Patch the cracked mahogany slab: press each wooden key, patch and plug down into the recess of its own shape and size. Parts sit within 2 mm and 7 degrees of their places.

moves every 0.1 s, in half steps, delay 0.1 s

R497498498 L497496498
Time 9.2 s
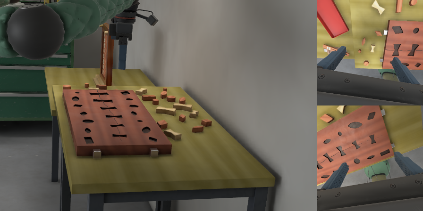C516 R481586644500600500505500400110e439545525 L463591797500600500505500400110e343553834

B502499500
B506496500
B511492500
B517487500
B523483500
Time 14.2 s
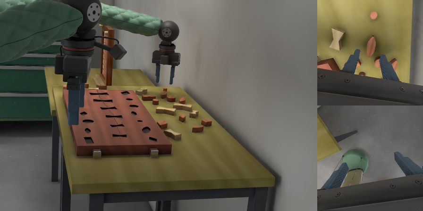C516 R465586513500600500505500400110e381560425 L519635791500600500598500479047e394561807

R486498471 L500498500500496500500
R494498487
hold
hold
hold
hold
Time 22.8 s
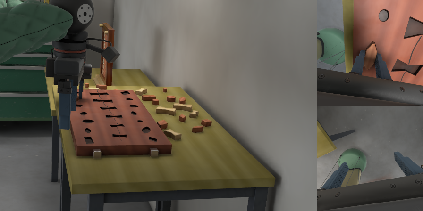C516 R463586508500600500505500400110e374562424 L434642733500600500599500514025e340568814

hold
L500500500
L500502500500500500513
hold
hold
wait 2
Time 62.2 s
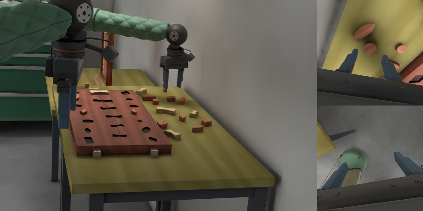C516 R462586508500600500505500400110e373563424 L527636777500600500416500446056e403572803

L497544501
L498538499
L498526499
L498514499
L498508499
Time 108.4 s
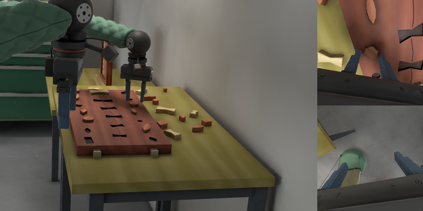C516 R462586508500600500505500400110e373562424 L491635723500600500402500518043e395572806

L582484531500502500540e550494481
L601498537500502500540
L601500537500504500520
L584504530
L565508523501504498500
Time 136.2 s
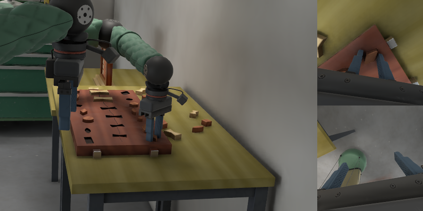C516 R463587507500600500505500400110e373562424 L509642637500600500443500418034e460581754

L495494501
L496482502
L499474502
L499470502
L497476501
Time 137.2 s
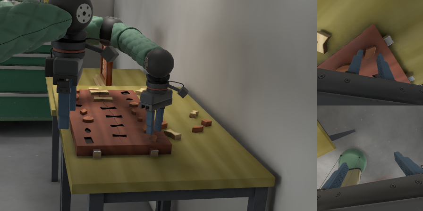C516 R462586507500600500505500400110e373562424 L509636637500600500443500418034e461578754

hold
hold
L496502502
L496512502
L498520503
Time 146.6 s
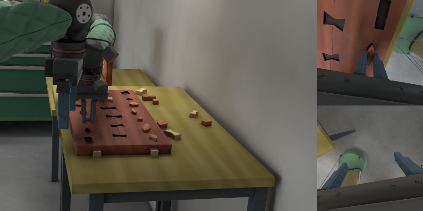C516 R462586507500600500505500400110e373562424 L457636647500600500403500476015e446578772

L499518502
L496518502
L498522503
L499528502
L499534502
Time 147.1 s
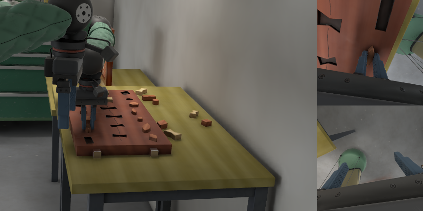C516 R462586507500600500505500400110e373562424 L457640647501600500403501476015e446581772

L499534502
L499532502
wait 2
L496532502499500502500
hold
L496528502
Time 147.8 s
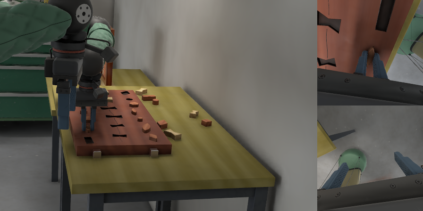C516 R462586507500600500505500400110e374562424 L457641647501600500403501476015e446582772

L497524501
L497530501
L497536501
L497538501
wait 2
L496518502
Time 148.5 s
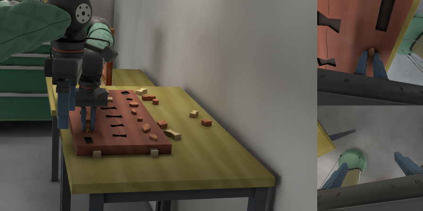C516 R462586507500600500505500400110e373562424 L457641647501600500403501476015e446582772

L496502502499500502513
L496498502
L497498501500500500500
hold
L495494501
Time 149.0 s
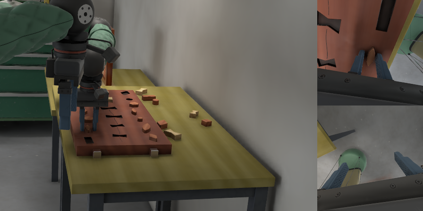C516 R463586507500600500505500400110e373562424 L457641647500600500403500476028e446582772

L496486502
L499476502
L499472502
L499476502
L499486502
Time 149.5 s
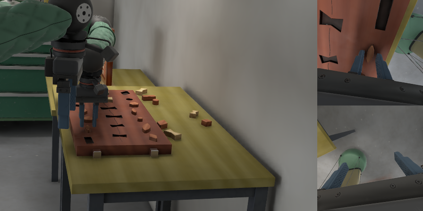C516 R462586507500600500505500400110e373562424 L457638647500600500403500476028e446580772

hold
hold
L497498501500500500472
hold
hold
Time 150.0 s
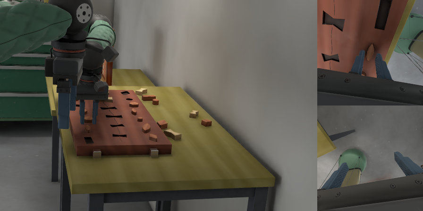C516 R462586507500600500505500400110e373562424 L457636647500600500403500476015e446579772

hold
L498504503
L498512503e501504498
L499520502e502508497
L497522501
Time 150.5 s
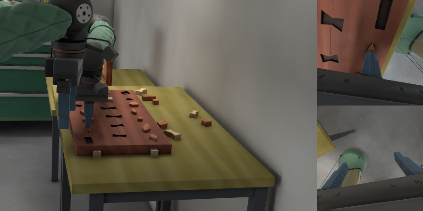C516 R462586507500600500505500400110e373562424 L457638647500600500403500476000e446579772

L497524501
L496530502
L496536502
hold
hold
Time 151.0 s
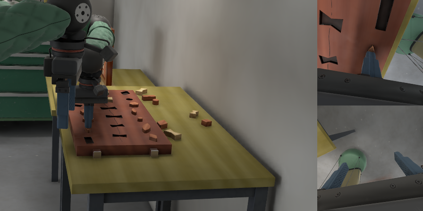C516 R462586507500600500505500400110e373561424 L457639647501600500403501476000e446580772

hold
hold
L496516502
L496498502
L496484502
L496472507
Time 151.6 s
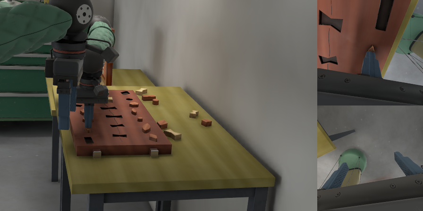C516 R463587507500600500505500400110e373562424 L457639647500600500403500476000e446580772

L493468528
L490474557500500500540
L490482586500502500540e425482570
L489488607500502500540e402478587
L489494611500502500535
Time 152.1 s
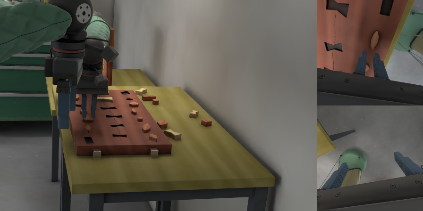C516 R462586507500600500505500400110e373562424 L456633657500600500403500477028e436576781

L490498614500502500500
L490496610
L488498613500502500500
L489500611
L489500611500502500500e381480547
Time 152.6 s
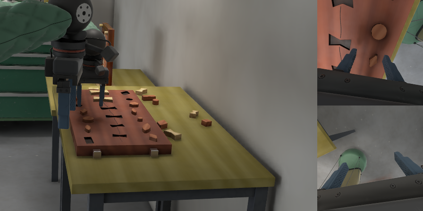C516 R462586507500600500505500400110e373562424 L454632685500600500402500478063e405573802

L490498614
L490498614501502498500
L489500611
L489498611502502501500
L488498613502502501500
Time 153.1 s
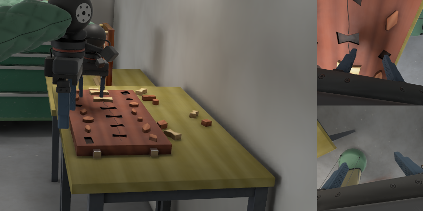C516 R462586508500600500505500400110e373562424 L451632714500600500402500480063e373569812

L489498611500502500500
L489498611
L489498611500502500500
L488500609
L490500610501502498500
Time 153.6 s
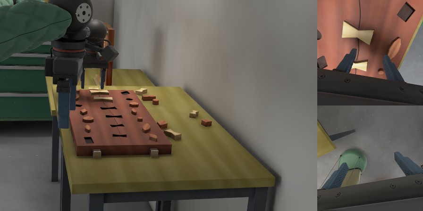C516 R462586508500600500505500400110e373562424 L449632743500600499402500482063e345565815

L490500610501502498500e437496496
L488500609e447500495
L487502610502502501500e455502495
L489502607
L491506592
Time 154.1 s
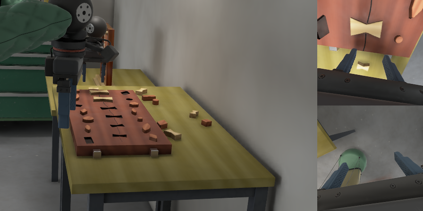C516 R462586508500600500505500400110e373562424 L446633771500600499401500484063e328564813

L493506572501502498500
L494506547
L496506528
L498502511
hold
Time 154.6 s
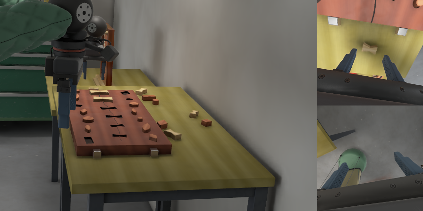C516 R462586508500600500505500400110e373562424 L445635788500600500401500485063e322563812

L498496499
hold
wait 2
L498496496
L499496495
hold
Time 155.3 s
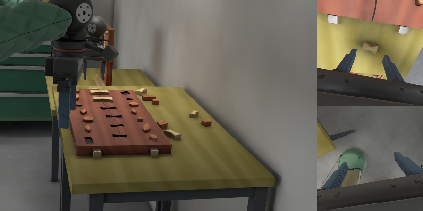C516 R462586508500600500505500400110e373562424 L445635789500600500401500485063e322563812

hold
hold
L498512499
L500528500500502500500
L500540500
L498540499
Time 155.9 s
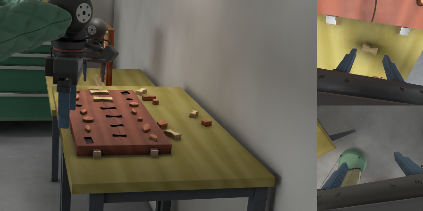C516 R462586508500600500505500400110e373562424 L445638788500600500401500485063e323563812

L497534498
L498526499
L498516499
L498508499
hold
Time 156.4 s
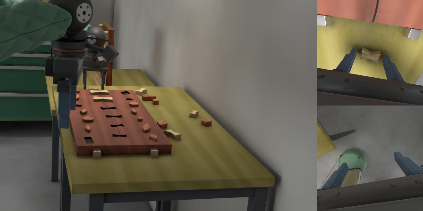C516 R462586508500600500505500400110e373562424 L445647788500600500401500486063e325562813

hold
L499496497500500500460
L499496497500500500460
L498496499500500500460
L498498499500500500460
L498498499500500500490
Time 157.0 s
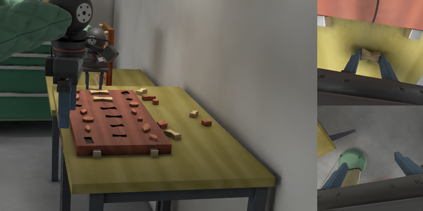C516 R462586508500600500505500400110e373562424 L445648788500600500401500486041e325562813

L498498499500500500490
L498498499500500500490
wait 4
L498484499
L499468495
L501450482e499508502
L506440466
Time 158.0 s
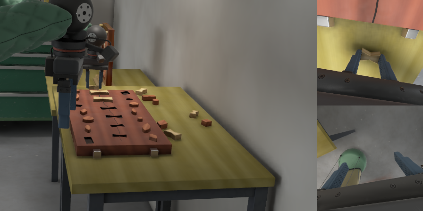C516 R462586508500600500505500400110e373562424 L445644788500600500401500486041e324562813

L514436439
L522440413
L525456397
L526470390500502500500
L525484388
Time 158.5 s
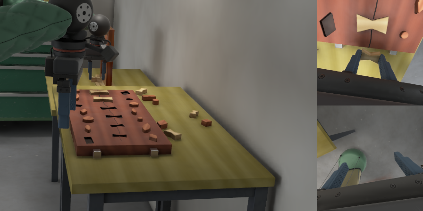C516 R462586508500600500505500400110e373562424 L450631768500600500401500486041e331564814

L526492390
L526496386
L526498386500502500500
L525498388
L526496390e613510491
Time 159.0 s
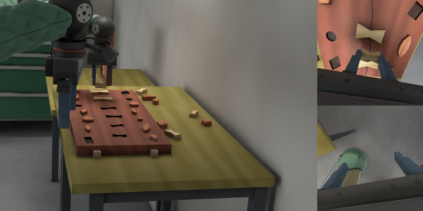C516 R462586508500600500505500400110e373562424 L457629740500600501401500487041e353566815

L525496388e619506485
L526496390e620506479
L526500386e626512473
L527498389498502499500e628514463
L525498388e630510455
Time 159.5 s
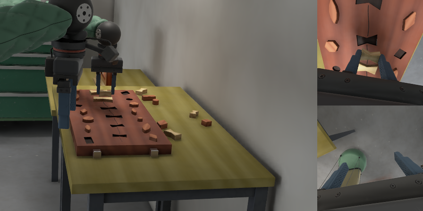C516 R462586508500600500505500400110e373562424 L465629711500600500401500487041e382569810

L525498392
L525498392
L527496389500502500500
L525498388
L527500389e618510423
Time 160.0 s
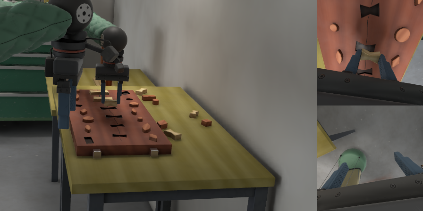C516 R462586508500600500505500400110e373562424 L472629683500600501401500489041e414571798

Re509498501 L526500390e610506420
L526500390e607506414
L525504392498502499500e598514413
L526500395e591508409
L520504410
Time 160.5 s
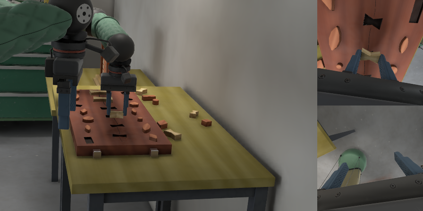C516 R462586507500600500505500400110e373562424 L479630654500600500401500490041e442573777

L516506428
L509506452
L504506472
L502504489
hold
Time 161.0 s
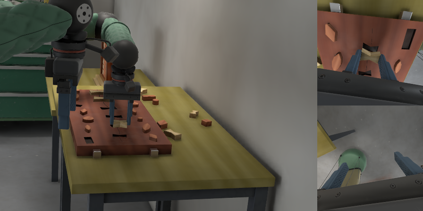C516 R462586507500600500505500400110e373562424 L483632640500600500401500490041e454575763

hold
hold
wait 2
L497498505
hold
hold
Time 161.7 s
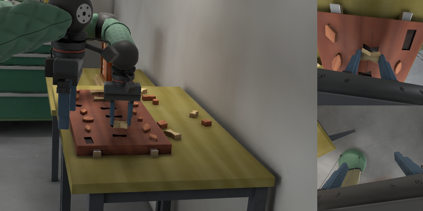C516 R462586507500600500505500400110e373562424 L483633640500600500401500490041e455575763

hold
L497510501
L497524501
L498528503
L498524503
L498520503
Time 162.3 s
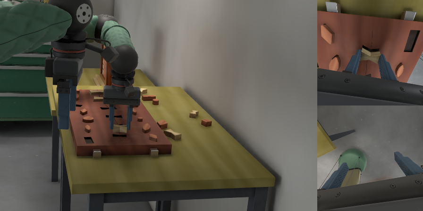C516 R462586507500600500505500400110e373562424 L483637640500600500401500490041e454578763

L497518501
L499522502
L497528501
L498530503
L498530503
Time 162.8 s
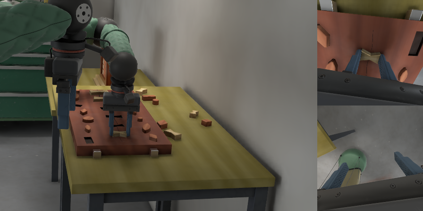C516 R462586507500600500505500400110e373562424 L483641640500600500401500490041e454581763

hold
hold
L498514503
L498500503e504494498
L496496502
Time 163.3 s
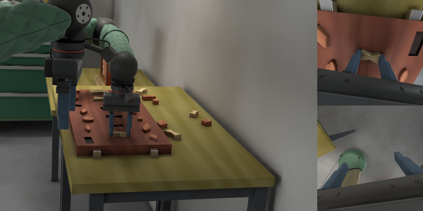C516 R462586507500600500505500400110e373562424 L483641640500600500401500490041e454581763

hold
hold
hold
L498498503
L498500503500500500513
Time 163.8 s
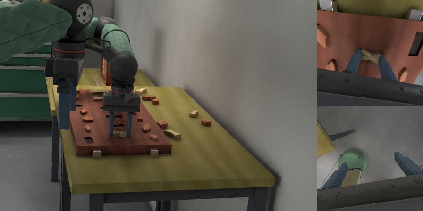C516 R462586507500600500505500400110e373562424 L483641640500600500401500490041e454580763

hold
hold
hold
hold
hold
hold
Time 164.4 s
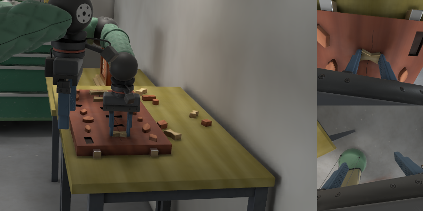C516 R462586507500600500505500400110e373562424 L483641640500600500401500490045e454580763

L497500501
L497496501
L497490501
L497480501
L499466502
L504456505500502500522
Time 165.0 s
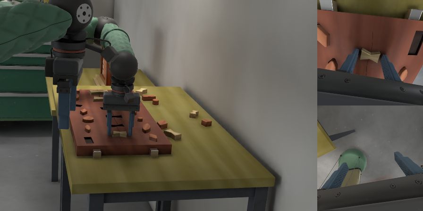C516 R462586507500600500505500400110e373562424 L482640640500600500401500490054e454579763

L522464517500510500500
L544478532500518500500
L558490540500528500500
L561496542500536500500
L559498541500538500500
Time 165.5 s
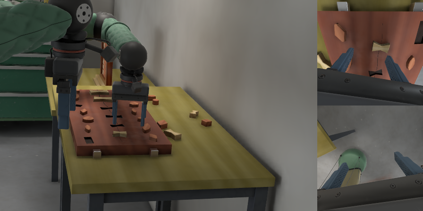C516 R462586507500600500505500400110e373562424 L491633645500600500400500502076e452575765

L559498541500538500500e495490509
L558496540500538500500
L559496541501540498500
L561498542501540498500
L559500541498540499500
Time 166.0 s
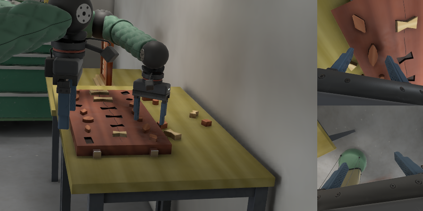C516 R462586507500600500505500400110e373562424 L506633655499600500407499536076e450573768

L560500544498540499500
L556500539501538498500
L547502534501536498500e507496492
L538504526500536500500
L524504518500528500500
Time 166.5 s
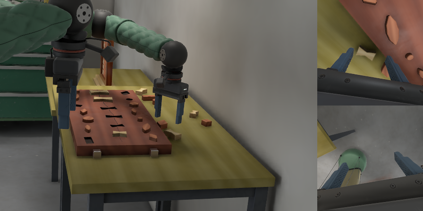C516 R462586508500600500505500400110e373562424 L521634665500600500424500565076e450573769

L512506511500518500500
L506502506
hold
hold
hold
